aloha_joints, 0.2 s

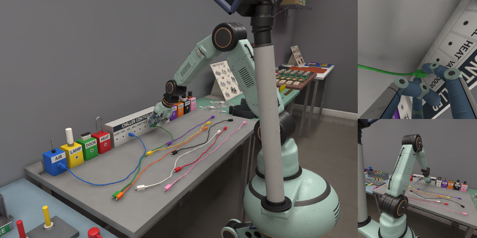R joints 4 16 110 15 10 -17, 560 -36 863, 53 -1 -85, 85 -2 53, 29, tips 0 28 102, 17 9 146, -17 10 146. Torso joints 149. Base. Camera -253 933 1354, 53 -77 -34, -82 -57 1
[0.078, 0.286, 1.928, 0.270, 0.180, -0.302, 0.20, 0.000, 0.028, 0.102, 0.017, 0.009, 0.146, -0.017, 0.010, 0.146, 0.149, 0.000, 0.000, 0.000]

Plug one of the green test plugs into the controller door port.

[0.088, 0.275, 1.936, 0.261, 0.230, -0.313, 0.20, 0.000, 0.028, 0.102, 0.016, 0.009, 0.146, -0.017, 0.009, 0.146, 0.149, 0.000, 0.000, 0.000]
